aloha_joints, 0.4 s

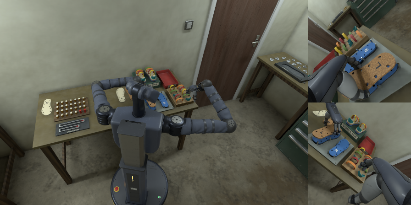R joints 85 83 -65 116 99 -72 -1, 461 -331 169, 0 0 -100, 82 57 0, 82, tips 15 -2 124, 24 95 125, 6 95 125, -10 41 66, -21 39 59. L joints 85 35 -87 102 85 -54 2, 519 16 45, 0 0 -100, -41 91 0, 66, tips 15 -6 124, 24 -84 125, 6 -88 125, -10 -43 56, -22 -42 51. Torso joints 592. Base. Camera -649 -174 1143, 71 9 -70, 16 -99 4
[1.486, 0.607, -1.519, 1.787, 1.478, -0.939, 0.038, 0.68, 0.015, -0.006, 0.124, 0.024, -0.084, 0.125, 0.006, -0.088, 0.125, -0.010, -0.043, 0.056, -0.022, -0.042, 0.051, 1.485, 1.446, -1.127, 2.018, 1.729, -1.250, -0.019, 0.86, 0.015, -0.002, 0.124, 0.024, 0.095, 0.125, 0.006, 0.095, 0.125, -0.010, 0.041, 0.066, -0.021, 0.039, 0.059, 0.592, 0.000, 0.000, 0.000]

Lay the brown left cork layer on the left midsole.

[1.468, 0.605, -1.526, 1.783, 1.461, -0.923, 0.036, 0.53, 0.014, -0.019, 0.124, 0.023, -0.079, 0.125, 0.006, -0.081, 0.124, -0.010, -0.042, 0.056, -0.021, -0.041, 0.051, 1.485, 1.446, -1.127, 2.018, 1.729, -1.250, -0.019, 0.85, 0.015, -0.002, 0.124, 0.023, 0.095, 0.125, 0.006, 0.096, 0.125, -0.010, 0.040, 0.066, -0.021, 0.039, 0.059, 0.592, 0.000, 0.000, 0.000]
